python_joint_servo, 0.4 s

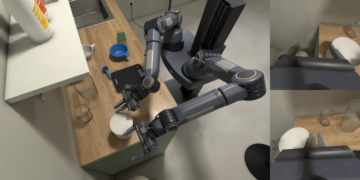R joints -45 79 17 45 89 -61 88, 626 263 127, 85 -1 -53, -1 -100 1, 17. L joints -115 -38 -123 88 114 -19 13, 625 459 128, 80 2 -60, 1 -100 -2, 105. Torso joints 536. Camera 615 618 851, -14 -50 -85, -93 36 -6
right.servo_j([-0.781, 1.371, 0.297, 0.779, 1.553, -1.058, 1.532])
right.gripper.move(0.017)
left.servo_j([-2.006, -0.671, -2.147, 1.538, 1.983, -0.330, 0.220])
left.gripper.move(0.105)
torso.move(0.536)

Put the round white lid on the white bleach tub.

right.servo_j([-0.782, 1.378, 0.298, 0.782, 1.547, -1.041, 1.544])
right.gripper.move(0.018)
left.servo_j([-1.997, -0.689, -2.126, 1.544, 1.955, -0.333, 0.239])
left.gripper.move(0.106)
